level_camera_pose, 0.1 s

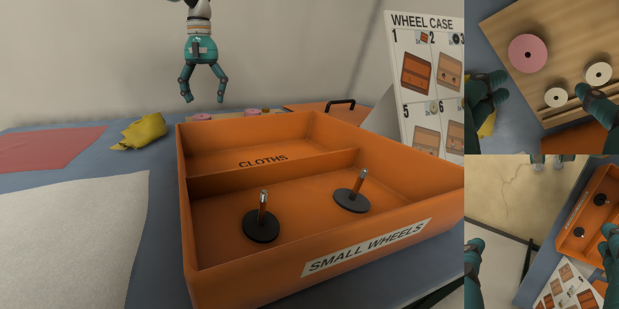R 190 -145 -18, 0 100 0, -71 0 71, 126, tips 0 -75 146, 12 74 147, -12 74 147. L -81 105 517, 0 100 0, 98 0 -19, 75, tips 0 47 145, 12 -46 146, -12 -45 146. Base. Head 45 30. Camera 198, 0 50 87, 100 0 0
R547464245500600500429500571126t500500500i500500500m500500500 L480526379500600500598500481075t500500500i500500500m500500500 B500500500 E500500

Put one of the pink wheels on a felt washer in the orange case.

L477529383499600500598501482076i500499500
